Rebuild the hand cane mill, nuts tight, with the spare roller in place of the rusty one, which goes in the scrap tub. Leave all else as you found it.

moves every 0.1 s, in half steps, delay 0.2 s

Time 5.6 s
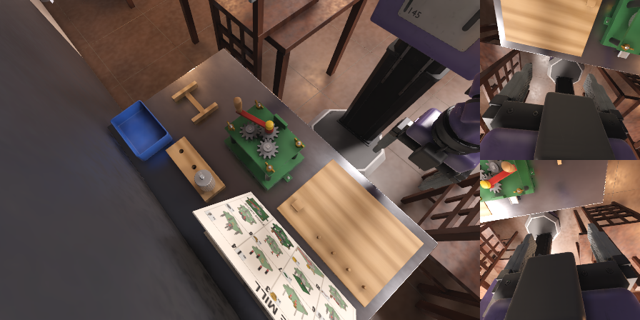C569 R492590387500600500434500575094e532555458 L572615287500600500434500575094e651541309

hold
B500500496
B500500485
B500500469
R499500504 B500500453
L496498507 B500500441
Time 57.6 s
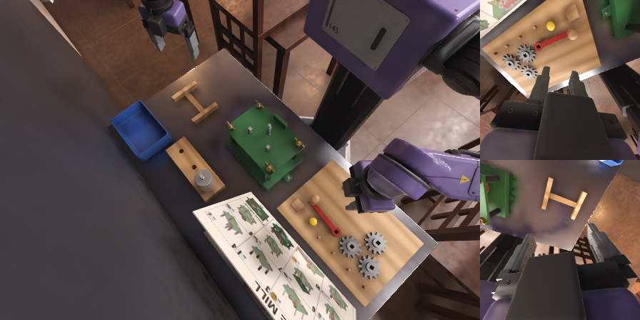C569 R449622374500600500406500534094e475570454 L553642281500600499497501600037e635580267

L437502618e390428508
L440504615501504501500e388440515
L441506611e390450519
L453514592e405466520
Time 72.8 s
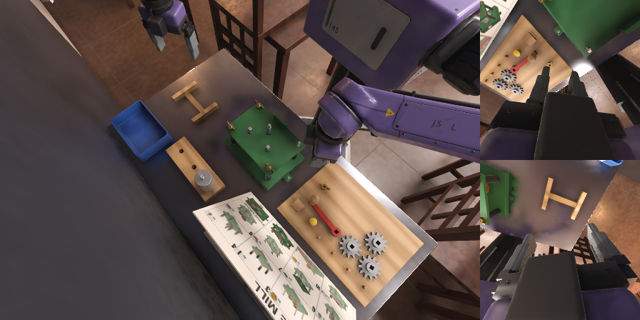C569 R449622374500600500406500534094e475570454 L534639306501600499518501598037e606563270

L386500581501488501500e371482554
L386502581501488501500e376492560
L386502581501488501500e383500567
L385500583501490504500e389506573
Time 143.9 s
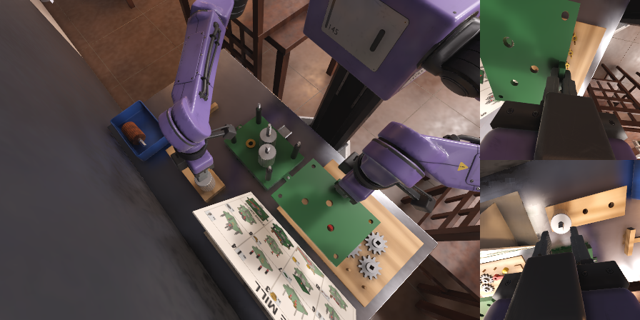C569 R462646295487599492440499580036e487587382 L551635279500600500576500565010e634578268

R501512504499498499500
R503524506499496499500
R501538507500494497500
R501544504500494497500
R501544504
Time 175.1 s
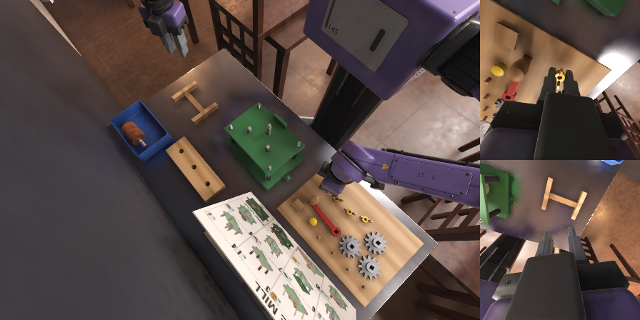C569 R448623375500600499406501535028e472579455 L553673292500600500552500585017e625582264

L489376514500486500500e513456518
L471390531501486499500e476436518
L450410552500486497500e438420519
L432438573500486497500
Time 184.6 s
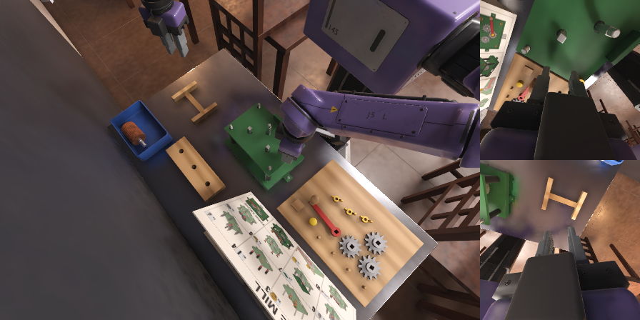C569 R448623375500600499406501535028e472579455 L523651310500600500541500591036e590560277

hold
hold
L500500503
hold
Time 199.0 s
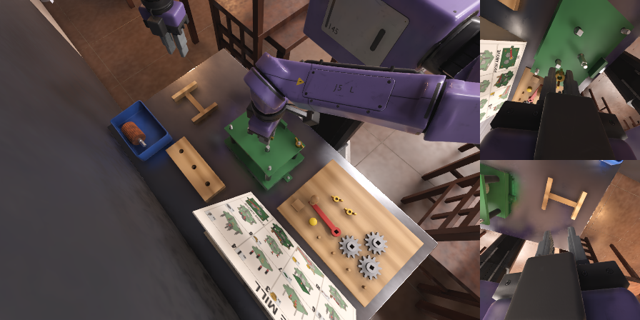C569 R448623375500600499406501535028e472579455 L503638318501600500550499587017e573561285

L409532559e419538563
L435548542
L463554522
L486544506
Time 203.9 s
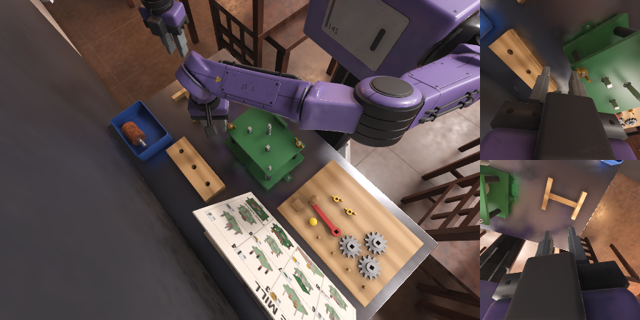C569 R448623375500600499406501535028e472579455 L472650332501600499600499502036e549584301

L535500524500480500500
L540500500500480500500
L541500482500480500500e526486463
L536500462501480499500
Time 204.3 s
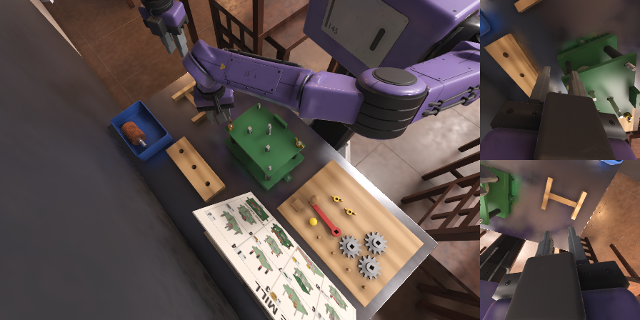C569 R448623375501600499406501535028e472579455 L476650337500600499599500514035e550580300

L530498448501480499500
L515498438500482500500
L501500438500482500500
L485502450500482500500
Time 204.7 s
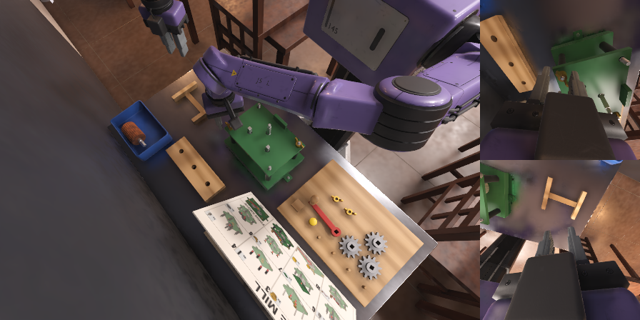C569 R448623375500600499406501535028e472579455 L481650330500600500597500525036e555578293

L471500467499480499500
L463500491499480499500
L459500510500480500500
L462502529500480500500
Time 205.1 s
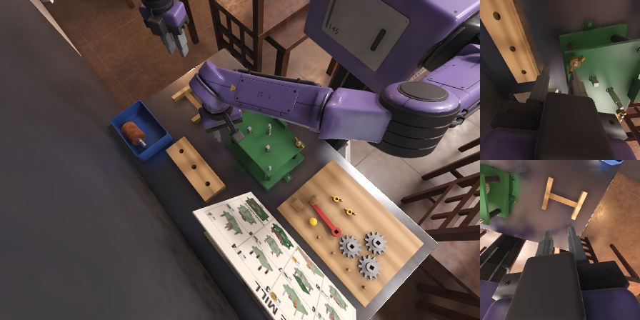C569 R449622375500600499406501535028e472579455 L478650323500600500593500536037e554579294

L467502544500480500500e471514542
L481500552500480500500e479508535
L495500552500480503500e489496523
L517500540500480503500
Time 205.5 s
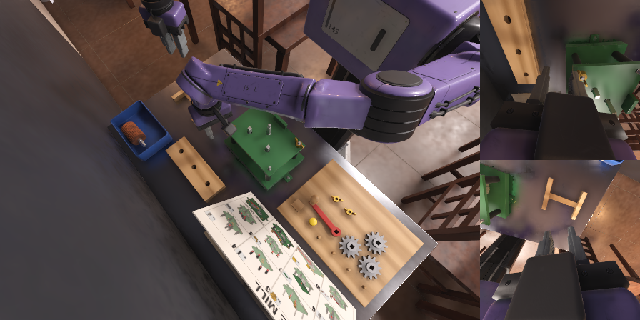C569 R448623375500600499406501535028e472579455 L472650329501600500588499547036e549581301

L532500524501482501500
L544498505500482500500
L550498488501480499500
L548498469501480499500
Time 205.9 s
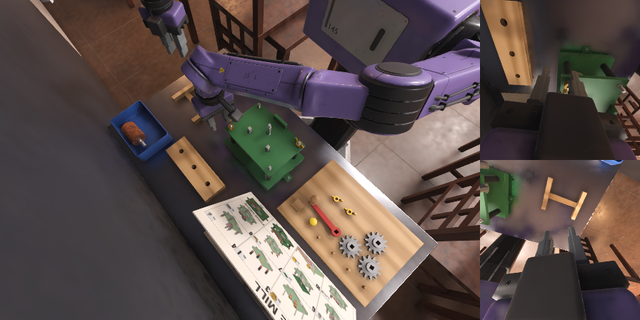C569 R448623375501600499406501535028e472579455 L476651334500600500582500557035e551577301

L544500454501480499500
L532500444499480499500e530492462
L515500444499480499500e519500473
L492500455499482499500
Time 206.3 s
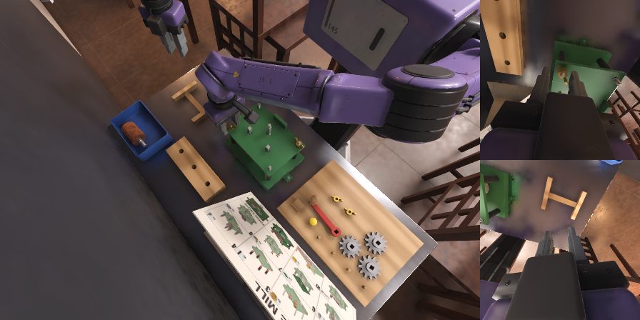C569 R448623375500600499406501535028e472579455 L483650328500600500575500566036e557573294

L473500470501482499500
L459500487500480500500
L453500504500480500500
L455500522500480500500
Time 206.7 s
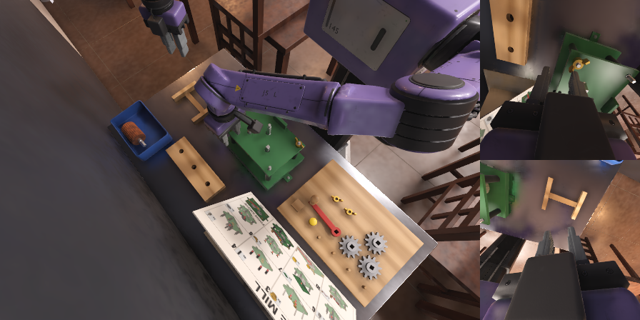C569 R448623375500600499406501535028e472579455 L480650322500600500567500574036e556575293

L459500535500480500500
L474500542499480501500
L493502541499482501500
L503500528
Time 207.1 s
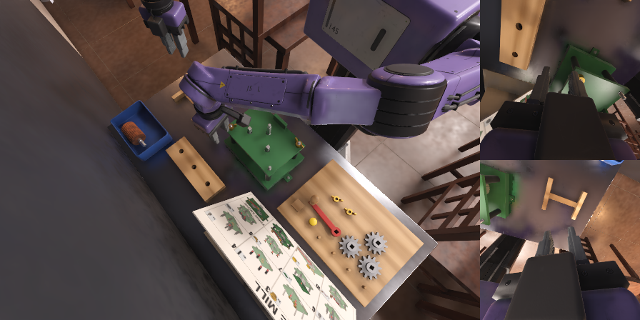C569 R448623375500600499406501535028e472579455 L474651326501600500557500582036e551577301

L504500516501494501500
hold
hold
hold
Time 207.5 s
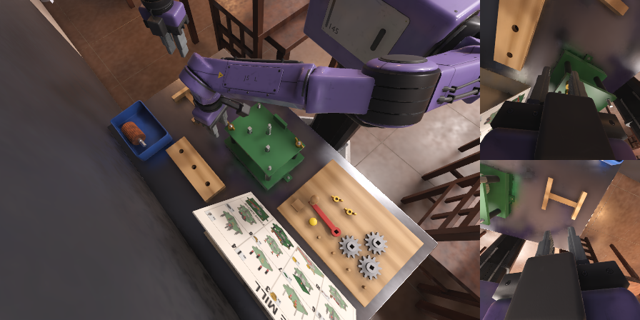C569 R448623375500600499406501535028e472579455 L474651330500600500553500585036e550575303

hold
L515500510500494500500
L528500514500486500500
L545500509500482500500e523476478
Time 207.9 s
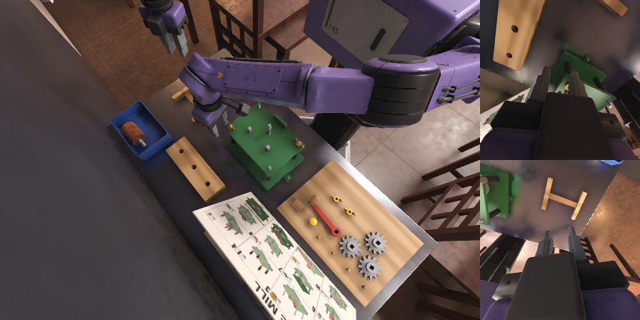C569 R448623375500600499406501535028e472579455 L474651330500600500552500585035e551575303

L557500498501480499500
L558498482501480499500
L555498468501480499500
L540498458499482499500
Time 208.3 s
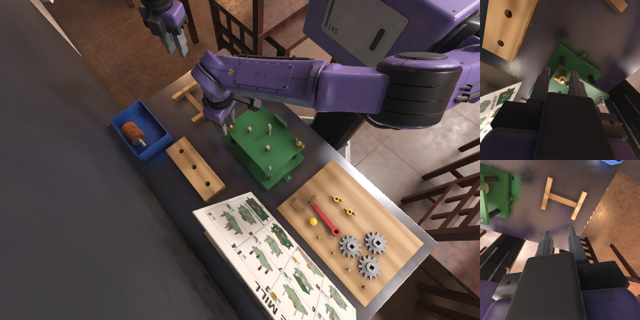C569 R448623375501600499406501535028e472579455 L482651331500600500542500591036e555570298

L520500455499482499500
L495500460500482497500
L476502467501480499500
L459502478500480500500e479522513
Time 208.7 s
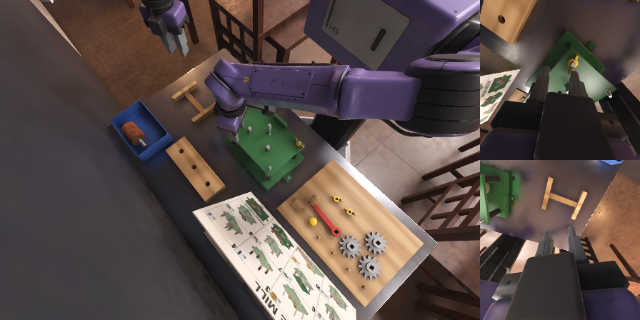C569 R448623375500600499406501535028e472579455 L487651324500600500532500595037e560567294

L448500493500480500500
L446500511499480501500
L452500525499480501500
L469502534499480501500
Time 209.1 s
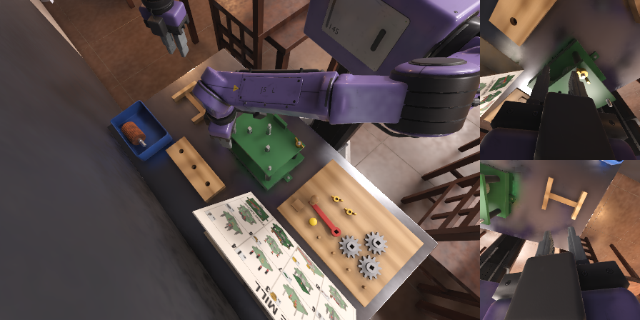C569 R449622375500600499406501535028e472579455 L479651322501600500521500598036e555571298

L488500540500480500500
L512500538501480501500
L531500534501480501500
L549500524501480501500
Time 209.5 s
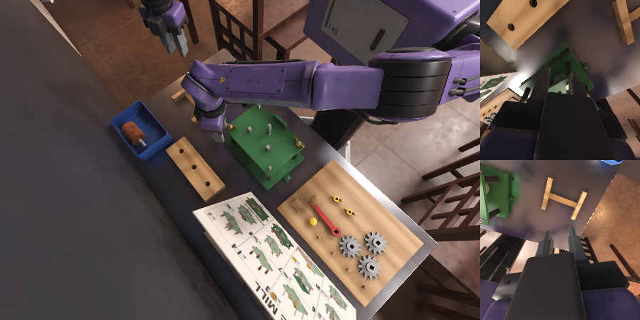C569 R448623375500600499406501535028e472579455 L476651327501600500509500600035e552571303

L561500513500480500500e533464476
L562500498501482499500
L552498485500482500500
L524498487
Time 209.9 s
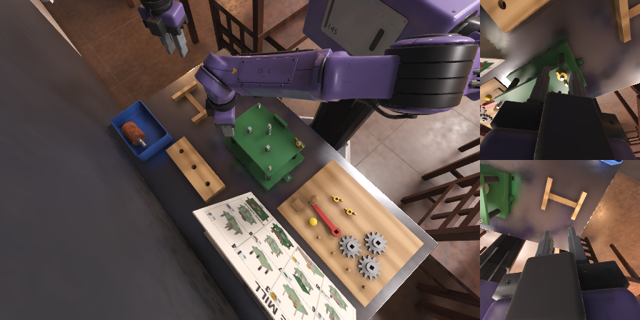C569 R448623375501600499406501535028e472579455 L485651330500600500497500600036e557565300

L497500500
L476502513
L467504518
L473512515
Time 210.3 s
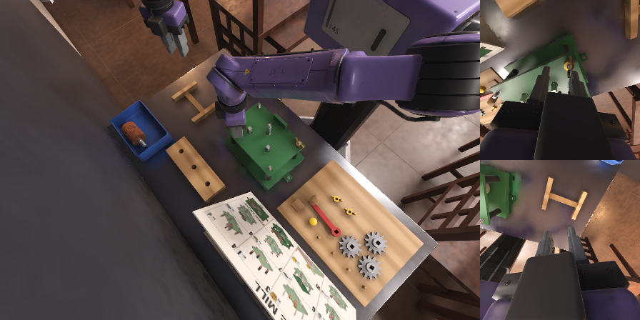C569 R448623375500600499406501535028e472579455 L486651329500600500492500600036e558564300

L483518511
L493516504500500500500
hold
hold
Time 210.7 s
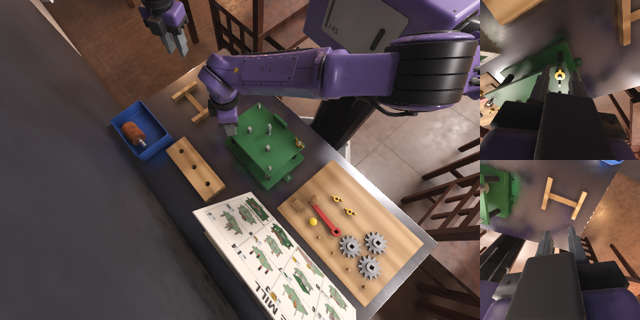C569 R448623375500600499406501535028e472579455 L483653332500600500492500600036e555567303

hold
L500500500500500500464
hold
hold
hold
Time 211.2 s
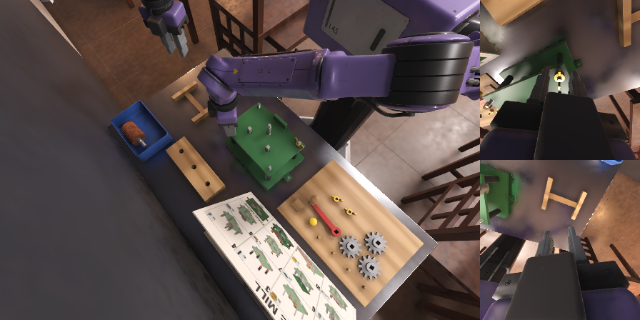C569 R448623375500600499406501535028e472579455 L482654332500600500492500600017e554567303

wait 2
L500500500500506500500
L500500500500538500500
L500500500500576500500e500526475
L500500500500604500500
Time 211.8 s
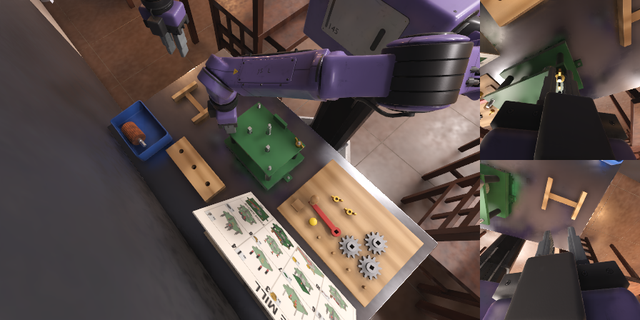C569 R448623375500600499406501535028e472579455 L482654332500600500498500600017e554567303

L500500500500612500500
L500500500501600499500
L500500500500586500500e500532477
L500500500500574500500
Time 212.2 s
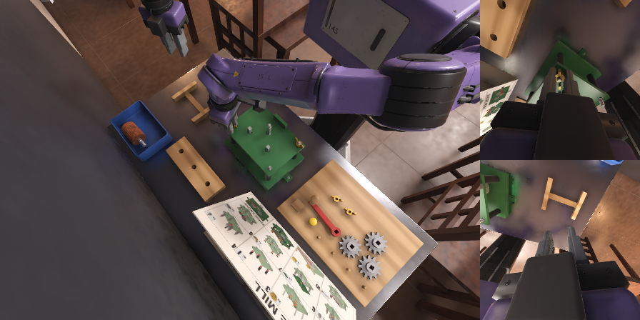C569 R448623375500600499406501535028e472579455 L482654332500600500556500583016e554573298

L500500500501570501500
L500500500501570501500
L499500499500572500500
L499500499500570500500
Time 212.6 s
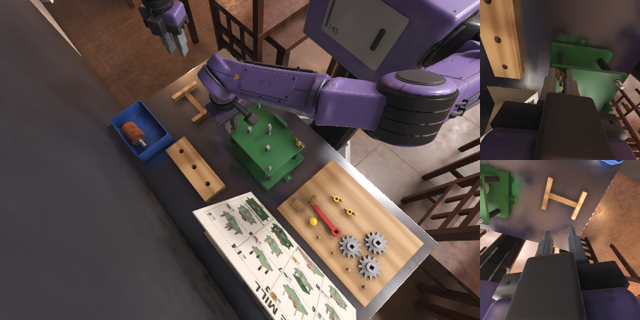C569 R448623375500600499406501535028e472579455 L482654332500600500586500552016e554577295

L499500499500570500500e499528487
L499500499500570500500
L499500499500570500500
L499500499501558501500
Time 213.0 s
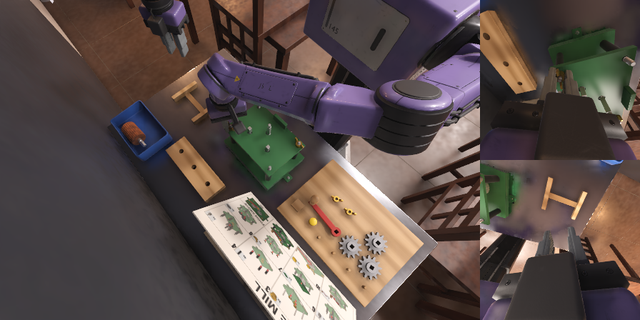C569 R448623375500600499406501535028e472579455 L483654332500600500599500513016e554581293

L500500500500488500500
hold
hold
hold
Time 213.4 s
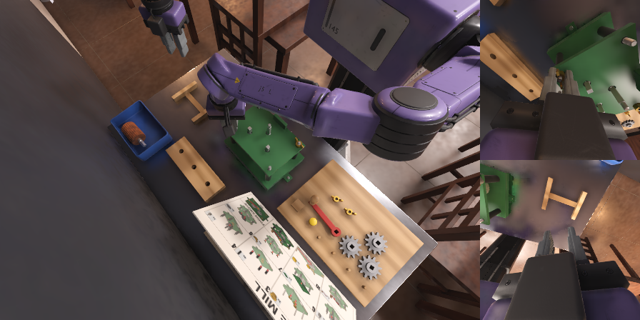C569 R448622375500600499406501535028e472579455 L483654332500600500600500504016e554581293

hold
L500500500500498500520
Le500506497
hold
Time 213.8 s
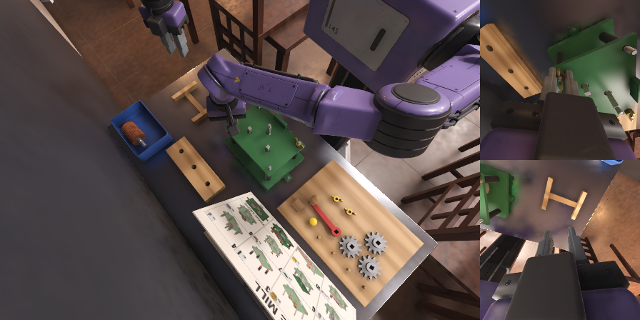C569 R448623375500600499406501535028e472579455 L483654332500600500600500508031e554580293

hold
L500496500
L500480500
L503458500
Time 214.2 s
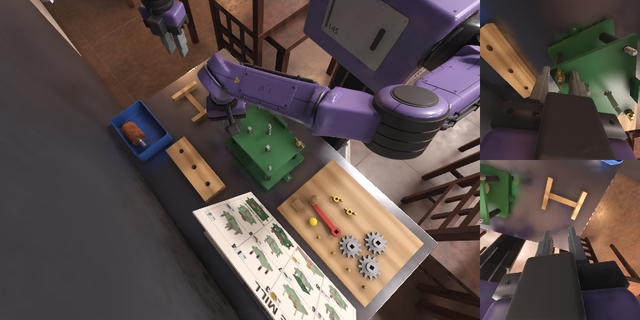C569 R448623375500600499406501535028e472579455 L482654332501600500600499508036e554581293

L507430496
L521414487500498500500e527456487
L548430469500488500500e550454465
L577460453500478500500e568462444
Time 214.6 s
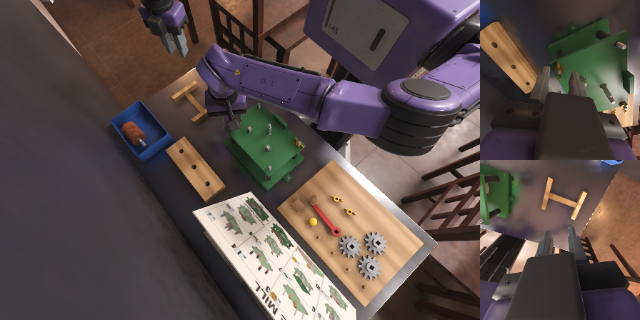C569 R448623375501600499406501535028e472579455 L484644331500600500600500508036e557576292

L599486439500470500500e588468430
L612496432501466499500e601474429
L619500427500466497500e611478433
L621500429500466497500e619484439
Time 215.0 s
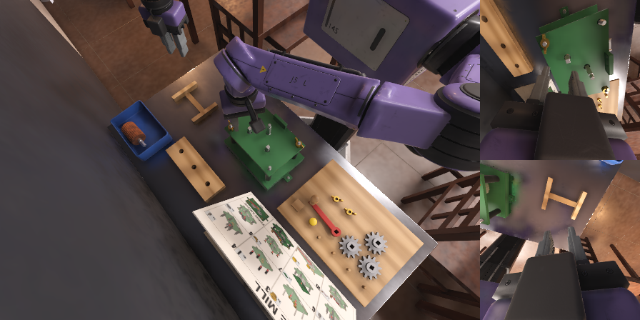C569 R448623375501600499406501535028e472579455 L498639322499600500597501523036e571569282

L621502429500466497500e623490446
L621502429500466497500e629500452
L621502429500466497500e633508459
L621502426500466497500e639518467
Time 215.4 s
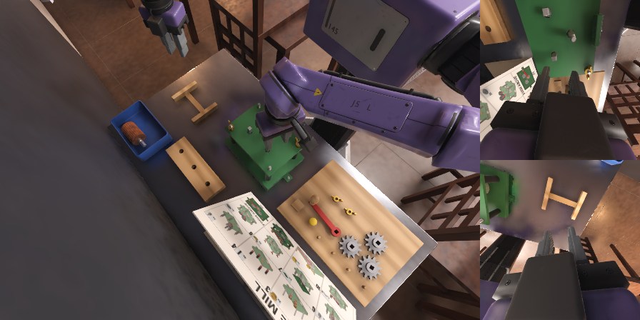C569 R448623375501600499406501535028e472579455 L518639309499600500591501542036e592568271

L619502427500466497500e642528476
L615502432500464497500e639540484
L604506440500460497500
L592516446500458497500
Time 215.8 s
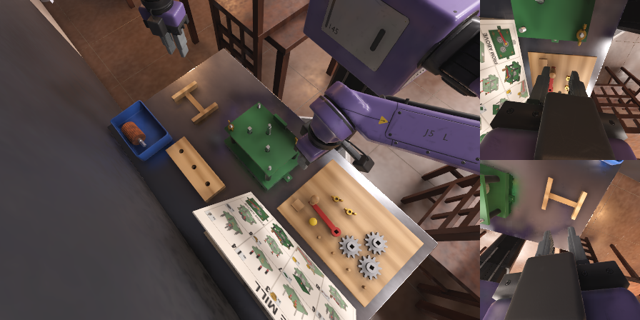C569 R448623375501600499406501535028e472579455 L539639297499600500580500560036e616572266

L588538447500458497500
L587562448499462499500
L574592458499466499500
L554614469499470499500
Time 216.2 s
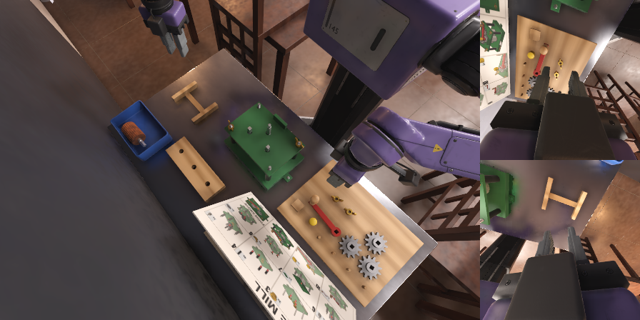C569 R448623375501600499406501535028e472579455 L554644287500600500564500577036e635583267

L531626483500470497500
L514622492499472499500
L504600499500478500500
L501572501500484500500
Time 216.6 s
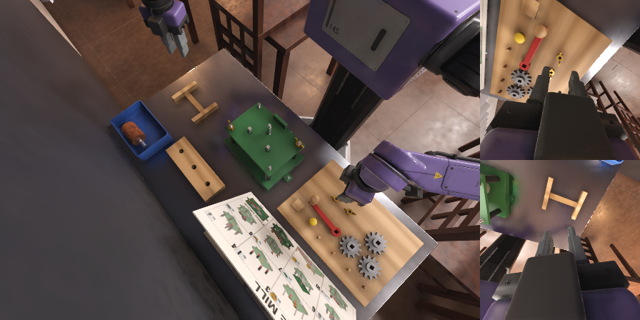C569 R449622375500600499406501535028e472579455 L561664283500600500549500587036e642593267

L501540501
hold
hold
hold
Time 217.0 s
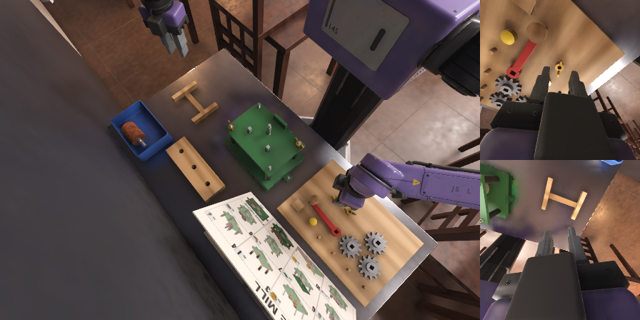C569 R448623375500600499406501535028e472579455 L561673283500600500543499590036e639593266

L500502500
L501510499
L501522499499502501500
L501532499
L501536499
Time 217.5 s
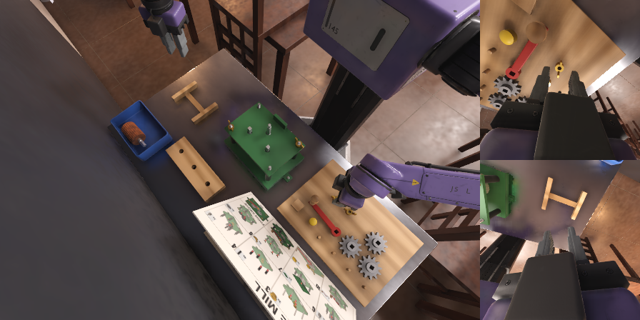C569 R448623375500600499406501535028e472579455 L561674283500600500543500590036e639593266

L501536499
L500530500500502500500
L500520500
hold
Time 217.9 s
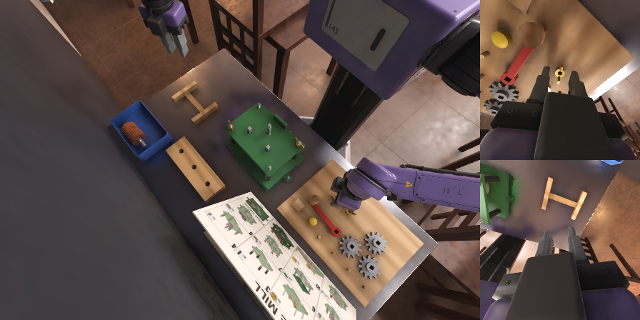C569 R448623375500600499406501535028e472579455 L561680283500600500543500590036e637593266

hold
hold
L501500501500500500464
hold
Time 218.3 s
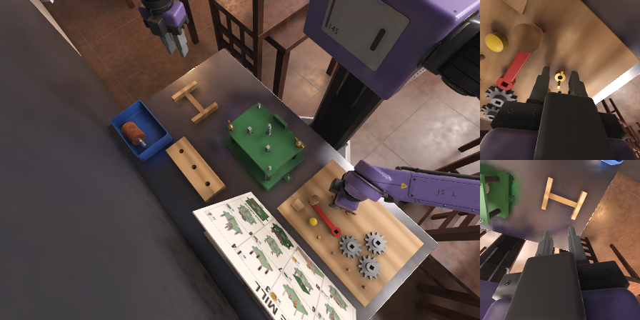C569 R448623375500600499406501535028e472579455 L561682283500600500544500590036e636593265

hold
L500500500
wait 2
L500496500e504508501
L500482500
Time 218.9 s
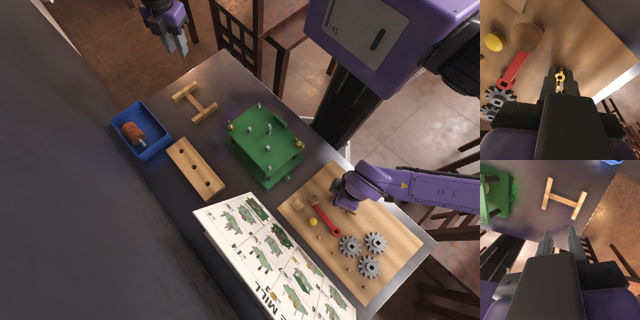C569 R448623375500600499406501535028e472579455 L561682283500600500544500590017e636593265

L500464500500498500500
L499432499
L499404501500496500500
L491382503500496500500
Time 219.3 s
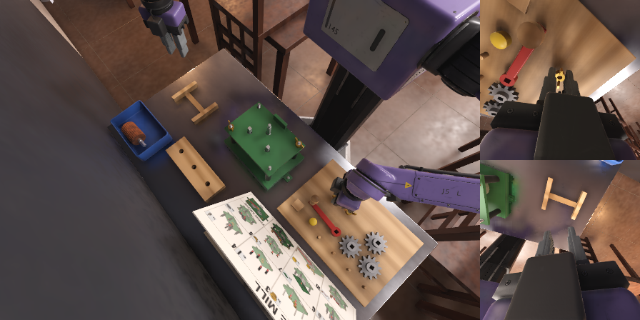C569 R448623375500600499406501535028e472579455 L561676283500600500543500590017e639594266

L482374507500496500500
L462378512501496499500
L439388518501494499500
L414410526500494497500e403404486
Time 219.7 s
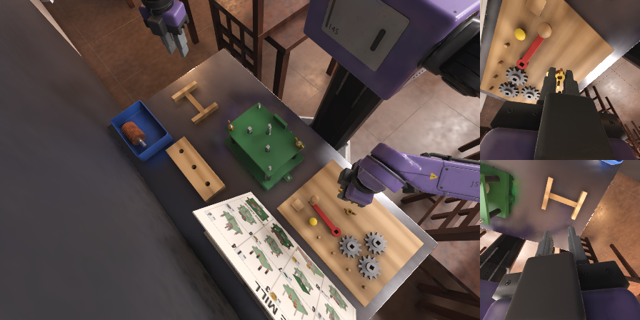C569 R449622375500600499406501535028e472579455 L559656284499600500541501591017e641590267

L394432534500494500500
L381460539500494500500
L372478541501494501500
L370492541e360454517
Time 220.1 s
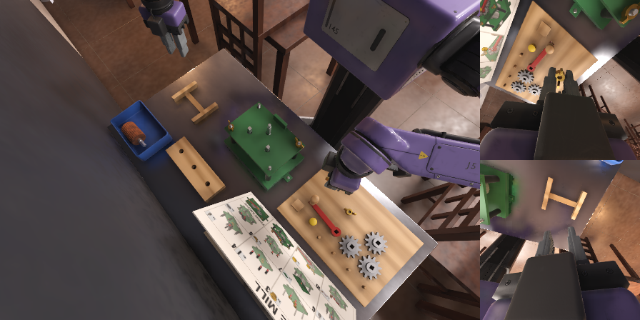C569 R448623375500600499406501535028e472579455 L542643289501600499538500593017e621574266

L370498541501496504500e365472523
L375506539500496503500e372488527
L387514536500496503500e385498529
L421528525
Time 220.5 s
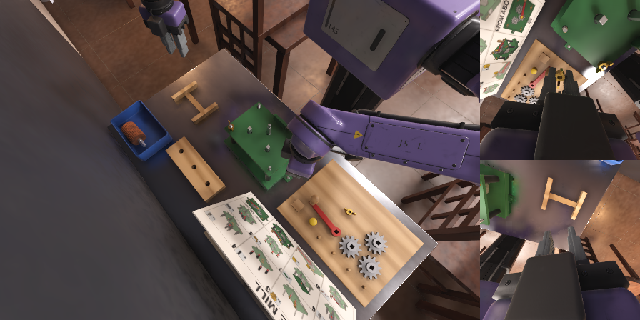C569 R448623375500600499406501535028e472579455 L520642296501600500535500594017e597567270

L456536515
L483530506
hold
hold
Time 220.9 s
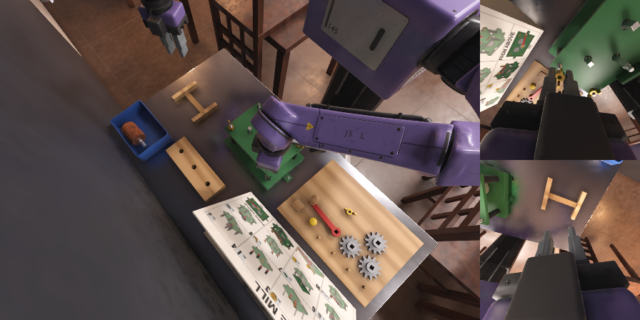C569 R448623375500600499406501535028e472579455 L510647299500600500534500594017e586569273

hold
hold
L500502500
L500504497
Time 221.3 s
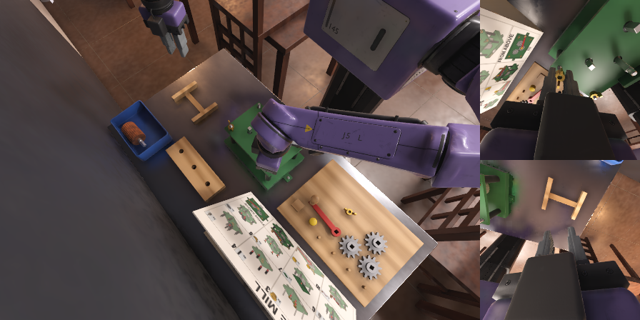C569 R448623375500600499406501535028e472579455 L510648299500600500534500594017e586569273

L500508497
L501510499
L500512500
L500512500
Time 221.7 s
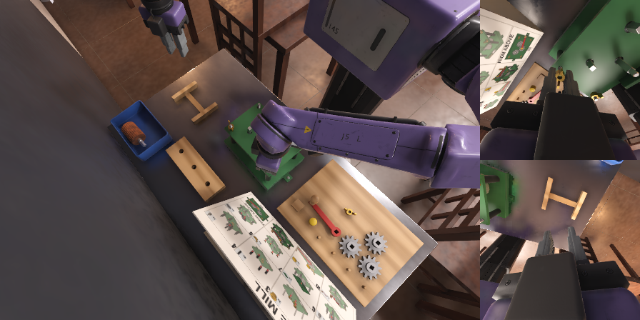C569 R448623375500600499406501535028e472579455 L510649299500600500534500594017e586569273

L500512500
L500514500
L500512500
L500512500
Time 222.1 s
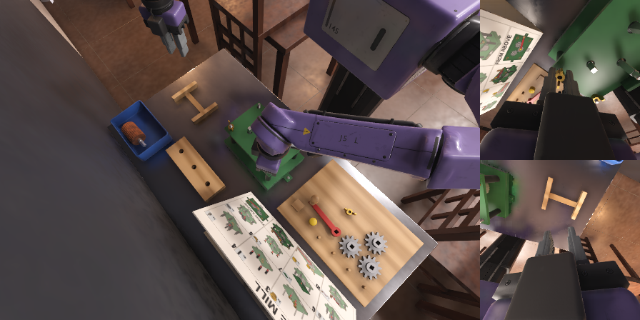C569 R448623375500600499406501535028e472579455 L510651299500600500534500594017e585570273

L500510500500506500500
L500508500500546500500e503524489
L499504499500590500500e506536483
L500504500500624500500
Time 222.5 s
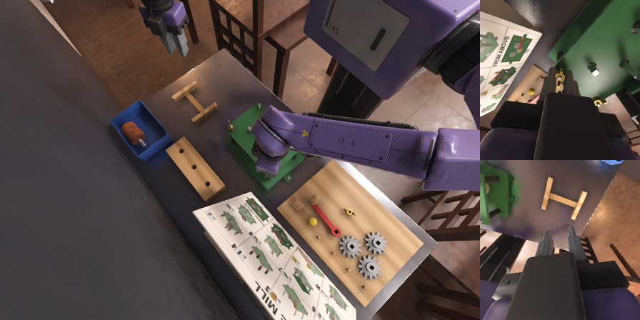C569 R448622375500600499406501535028e472579455 L510652299500600500541500591017e585571272

L500504500500636500500e504544482
L500504500500640500500
L500504500500634500500e504544484
L500504500500596500500
